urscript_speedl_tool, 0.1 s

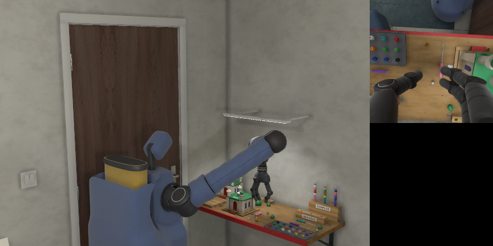R 466 925 2772, -1 100 -1, -67 0 74, 40, tips 0 -32 177, 15 30 178, -15 30 178. Base. Camera 1049, 0 16 99, 100 1 0

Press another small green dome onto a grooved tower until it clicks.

speedl(in_tool([-0.098, -0.141, 0.151, 0.00, 0.00, 0.00]), a=5)
rq_move(188)
set_thumb([0.000, 0.000, 0.000])
set_index([0.000, 0.000, 0.000])
set_middle([0.000, 0.000, 0.000])
set_base([0.000, 0.000, 0.00])
